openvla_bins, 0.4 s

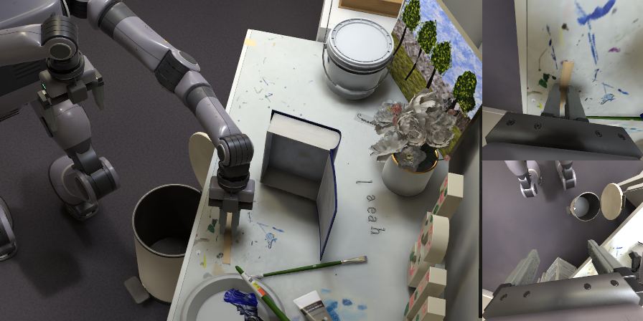R -331 -97 1416, -6 57 82, 83 -43 36, 94. L -28 149 1576, -8 82 57, 100 9 1, 15. Camera 2141, 6 -57 -82

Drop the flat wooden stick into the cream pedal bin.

128 128 128 128 128 128 255 124 107 105 128 128 128 0
